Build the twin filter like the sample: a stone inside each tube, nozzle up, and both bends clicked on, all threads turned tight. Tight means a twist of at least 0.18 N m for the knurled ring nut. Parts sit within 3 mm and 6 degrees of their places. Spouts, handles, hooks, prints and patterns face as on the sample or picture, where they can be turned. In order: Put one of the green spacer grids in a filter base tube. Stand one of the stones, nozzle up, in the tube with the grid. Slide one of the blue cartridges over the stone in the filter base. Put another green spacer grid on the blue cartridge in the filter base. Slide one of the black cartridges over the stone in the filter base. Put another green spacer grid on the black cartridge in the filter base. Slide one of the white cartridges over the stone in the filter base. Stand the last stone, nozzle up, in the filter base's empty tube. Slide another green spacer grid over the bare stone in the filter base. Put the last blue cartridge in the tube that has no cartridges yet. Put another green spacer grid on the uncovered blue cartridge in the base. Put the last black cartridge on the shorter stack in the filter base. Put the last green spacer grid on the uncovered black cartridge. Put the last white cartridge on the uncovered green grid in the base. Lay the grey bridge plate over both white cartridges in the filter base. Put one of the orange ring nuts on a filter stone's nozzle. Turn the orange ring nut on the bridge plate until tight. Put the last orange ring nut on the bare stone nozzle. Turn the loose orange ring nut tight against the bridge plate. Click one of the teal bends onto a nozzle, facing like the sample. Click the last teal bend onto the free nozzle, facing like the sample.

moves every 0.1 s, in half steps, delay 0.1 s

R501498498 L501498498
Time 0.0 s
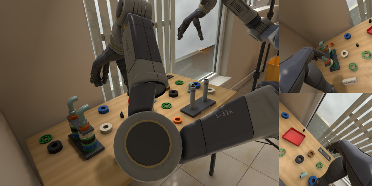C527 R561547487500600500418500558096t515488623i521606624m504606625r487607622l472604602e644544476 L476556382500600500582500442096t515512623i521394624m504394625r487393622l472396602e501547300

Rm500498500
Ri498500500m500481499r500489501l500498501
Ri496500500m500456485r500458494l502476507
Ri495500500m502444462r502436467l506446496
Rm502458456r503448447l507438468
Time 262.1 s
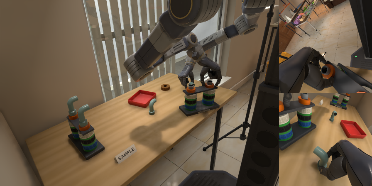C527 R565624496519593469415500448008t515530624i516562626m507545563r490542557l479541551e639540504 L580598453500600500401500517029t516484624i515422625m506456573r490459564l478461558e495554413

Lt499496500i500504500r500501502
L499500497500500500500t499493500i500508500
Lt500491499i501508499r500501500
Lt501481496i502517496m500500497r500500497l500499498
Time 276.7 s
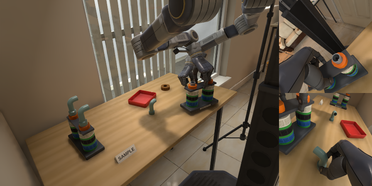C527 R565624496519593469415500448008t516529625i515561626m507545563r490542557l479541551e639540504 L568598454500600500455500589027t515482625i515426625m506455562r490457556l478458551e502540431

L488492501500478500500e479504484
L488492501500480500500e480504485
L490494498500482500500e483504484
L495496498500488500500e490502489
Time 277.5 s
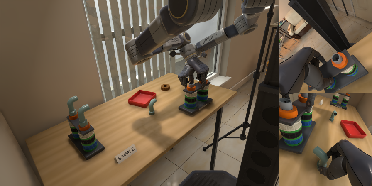C527 R565624496519593469415500448008t516529625i515561625m507545563r490542557l479541551e639540504 L564600455500600500437500578027t515482625i515426625m506455562r490457556l478458551e496542425

L499498497
L502496496t501465488
L502496496
hold
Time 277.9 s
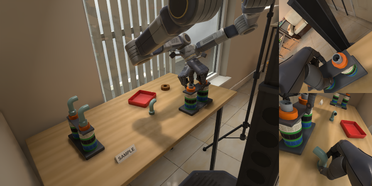C527 R565624496519593469415500448008t516529625i515561625m507545563r490543557l479541551e639540504 L564601455500600500437500578027t515482624i515426625m506455562r490457556l478458551e497543425

hold
L499496497
L501498498
hold
L499506497500500500500t501473493i504528492
Lt500490499i501510499
Lt500501500i500499500
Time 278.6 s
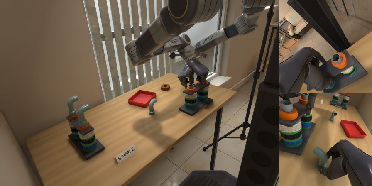C527 R565624496519593469415500448008t516529625i515561625m507545563r490542557l479541551e639540504 L564602455500600500437500578027t515483624i514426625m506455562r490457556l478458551e497543425

Lt500502500i500498500
Lt500503500i500497500
Lt500504500i500496500
Lt500510500i500489500m500501505r500502504l501502502
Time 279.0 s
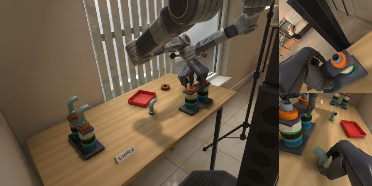C527 R565624496519593469415500448008t516529625i515561625m507545563r490543557l479541551e639540504 L564602455500600500437500578032t515486624i514423625m506455562r490457556l478458551e497543425

Lt500507500i500492500m500501506l500501503
Li501496500m500499507r500502507l501502506
Lt501500500m500500506r500500504l500501504
Lm500500505r500500502
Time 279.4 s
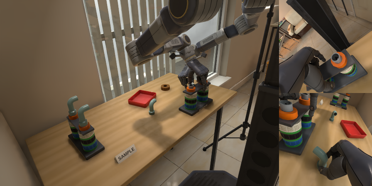C527 R565624496519593469415500448008t516529625i515561625m507545563r490542557l479541551e639540504 L564603455500600500437500578043t514493624i515415625m506455569r490459561l479460555e497543425

L501498498t500499500m500501504r500500502l500500502
hold
Lr500500502
Lr500500502l500500501
hold
L499496497r500501501
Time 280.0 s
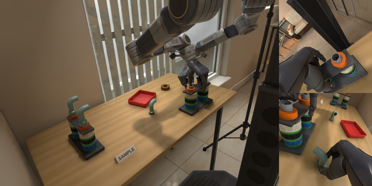C527 R565624496519593469415500448008t516529625i515561625m507545563r490543557l479541551e639540504 L564602455500600500437500578041t515492624i515415625m506456574r490459565l478460558e497543425

L499488497r500501501l501500501
L500476496
L500460496e490482507
L499452497e489478510
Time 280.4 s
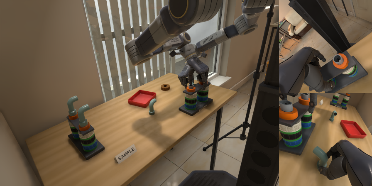C527 R565624496519593469415500448008t516529625i515561625m507545563r490543557l479541551e639540504 L564599455500600500437500578041t515492624i515415625m506456574r490460566l479460559e497543425

L499458497
L501470498
L501484498
hold
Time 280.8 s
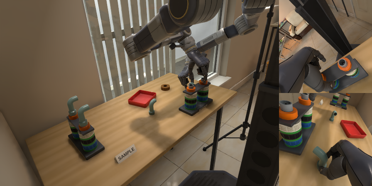C527 R565624496519593469415500448008t516529625i515561625m507545563r490542557l479541551e639540504 L564591455500600500437500578041t515492624i515415625m506456574r490460566l479460559e495539427

hold
hold
L501496498500498500500t500497500i500503500
L502492501500494500500t501485499i501515499m500500498r500499498l500500499
L507490503500486500500t500496500i500504500m500500501r500499500l500501500
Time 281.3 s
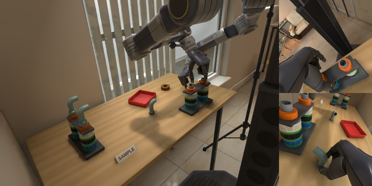C527 R565624496519593469415500448008t516529625i515561625m507545563r490543557l479541551e639540504 L564590455500600500436500577039t515491624i515417625m506456574r490460566l479460559e495539427

L512492507500478500500t501483498i501515498m500500498r500500498l500500498
L515494511500472500500t499506500i499493500m500500501r500500501l500500501
L519498513501468498500t500506500
L520500513503466499500t500510501i499490501e495506491
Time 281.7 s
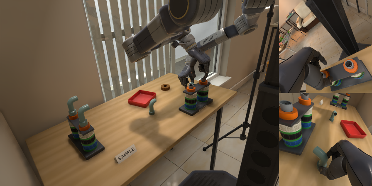C527 R565624496519593469415500448008t516529625i515561625m507545563r490542557l479541551e639540504 L567589457500600499423500564026t515481624i515425625m506456573r490460565l479461559e494540426

L520500513502466501500
L519498513500466500500
L519500513500466500500
L517504512500470500500
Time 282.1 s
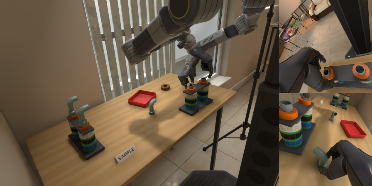C527 R565624496519593469415500448008t516529625i515561625m507545563r490542557l479541551e639540504 L572589461500600499409500542037t515489624i515418625m506456574r490459566l479461560e494542424

L514508508501476498500
L509518504503484499500
L504526502502492501500
L500528500e502506496
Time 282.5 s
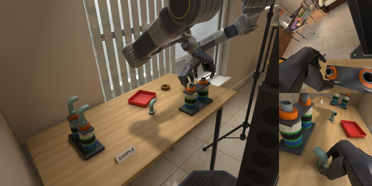C527 R565624496519593469415500448008t516529625i515561625m507545563r490542557l479541551e639540504 L575592463500600500404500527037t515489624i515418625m506456574r490459566l479461560e494545422

L500526496e502504496
L499520497
L499514497
hold
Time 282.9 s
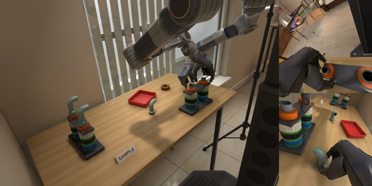C527 R565624496519593469415500448008t516529625i515561625m507545563r490543557l479541551e639540504 L574597463500600500403500526037t515489624i515418625m506456574r490459566l479461560e495546421

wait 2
Lt500497500i500501500
L501498498t500489499i501509499m500500499r500500499l500500499
Lt500496500i500503500m500500501r500501500l501500500
Lt500492499i500508499m500500499r500500499l500500499
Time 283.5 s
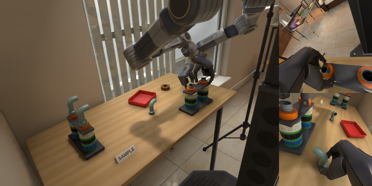C527 R565624496519593469415500448008t516529625i515561625m507545563r490543557l479541551e639540504 L575598463500600500404500526032t515486624i515420625m506456574r490459566l479461560e495546421

Lt500502500i500499500m500500501r500500501l500501500
hold
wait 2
Lt500495500i500508500l501499500
Lt500495500i500510500
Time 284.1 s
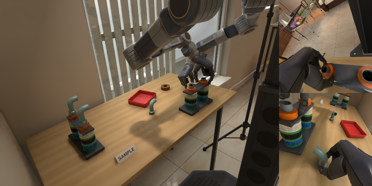C527 R565624496519593469415500448008t516529625i515561625m507545563r490543557l479541551e639540504 L575598463500600500404500526029t515483624i515423625m506456574r490460567l478462559e495546421

Li500504500
Lt500496500i500498500
Ri501493498 Lt500490499i501510498m500500499r500500498l500500499
Lt502478495i503523494m500500497r500500497l500500497
Lt503469490i504532489
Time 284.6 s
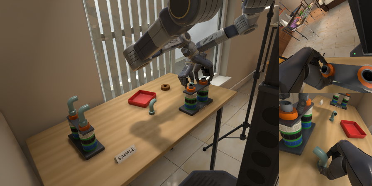C527 R565624496519593469415500448008t516529625i515561625m507545563r490543557l479541551e639540504 L574598463500600500404500526021t515479624i515428625m506456574r490460566l479461559e495546421

Lm500500497r500500497
L501500498t503468489i505531489m500500497r500500497l501500498
L500506500m500500497l501499498
L501510498m500500497r500500497l500499498
L501512498m500500497r500500497l500500498
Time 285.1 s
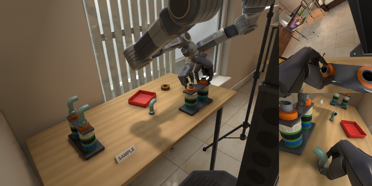C527 R565624496519593469415500448008t516529625i515561625m507545563r490542557l479541551e639540504 L575598463500600500404500526019t515477624i514430625m507456569r490460562l479460555e495546421

L501514498
Lm500500497r500499497l500499498
hold
Lm500500497l500499498
Lm500499498r499499498
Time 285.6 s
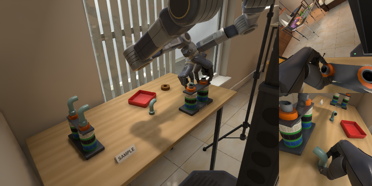C527 R565624496519593469415500448008t516529625i515561625m507545563r490543557l479541551e639540504 L575598463500600500403500526019t515478624i515430625m507456565r491459558l479459552e495547421

L499512497500512500500
L499512497500532500500
L501512498499546502500
L499512497499550502500
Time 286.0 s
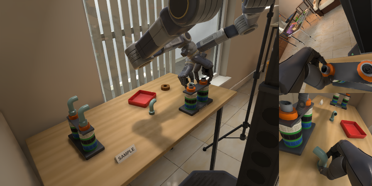C527 R565624496519593469415500448008t516529625i515561625m507545563r490543557l479541551e639540504 L575598464501600500407500537019t518477624i514430625m507455563r490458556l478459551e497546423

L498512495500552500500t496469489i506531488r500498500l500499500e533478539
L497512492500554500500t492470489
L497512492499546502500t488470490i506532488
L495512491499534502500t484471490
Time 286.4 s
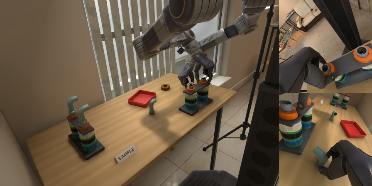C527 R566624496519593469415500448008t516529625i515561625m507545563r490543557l479541551e639540504 L575598464501600500429500570017t529475623i514430625m507455563r490457556l478458551e504541431

L497498497500496500500
Lt479471490i506533487
hold
Lt480471490
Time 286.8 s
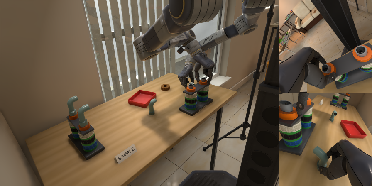C527 R565624496519593469415500448008t516529625i515561625m507545563r490542557l479541551e639540504 L575598464501600500428501569018t527475623i514429625m507455563r490457556l478458551e505541432

hold
Lt487475492i505528490
Lt493491498i502511498
L499498497t500501500i500499500
Lt499502500i500498500
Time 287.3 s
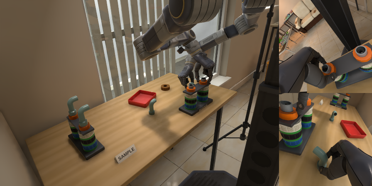C527 R565624496519593469415500448008t516529625i515561625m507545563r490542557l479541551e639540504 L575598464501600500428500570018t528475623i514429625m507455563r490457556l478458551e505541432

Lt499504500i500497500
Lt499504500i500497500
Lt494511501i501491500m500501504r500500503l500500502
Lt491509501i501493500m500502507r500502506l501502505
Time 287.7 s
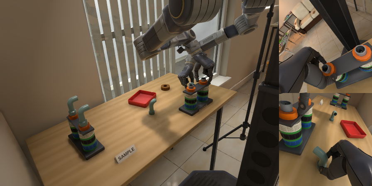C527 R565624496519593469415500448008t516529625i515561625m507545563r490543557l479541551e639540504 L575598464501600500429500571024t528479623i514425625m507455563r490457556l478458551e505541432

Lt490507501i501496500m500502508r500501504l501503505
Lt493502500m500500506r500502505l501502505
Lt495500500m500499504r500502503l500500503
Lr500502503l500500502
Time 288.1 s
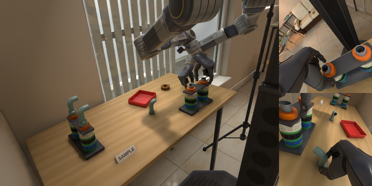C527 R565624496519593469415500448008t516529625i515561625m507545563r490543557l479541551e639540504 L575598464501600500430501571035t518488625i515419625m507457571r490458562l479461556e505540432

Lm500500502r500500502l500500502
Lr500500502
L502490496
L500478496
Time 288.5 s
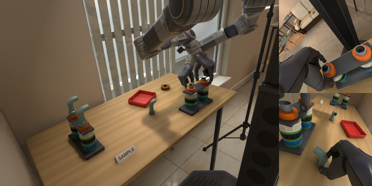C527 R565624496519593469415500448008t516529625i515561625m507545563r490542557l479541551e639540504 L575598464501600500430500571035t515487624i515419626m507457574r490460565l478461559e505540432

L499464497500496500500
L499452497500492500500t500497500i500503500e487480505
L499442497499486502500t500495500i500505500e482476505
L501438498497480501500i500505500e481480503
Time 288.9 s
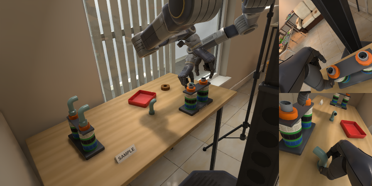C527 R565624496519593469415500448008t516529625i515561625m507545563r490543557l479541551e639540504 L575589464501600500427500568033t515486625i515420626m507457574r490460566l478461560e503538433

L501438498497472501500t500496500i500505500
L499442497497468503500t500496500i500505500
L495448496495466502500t500496500
L491452496495466502500t500494499i501507499m500500499
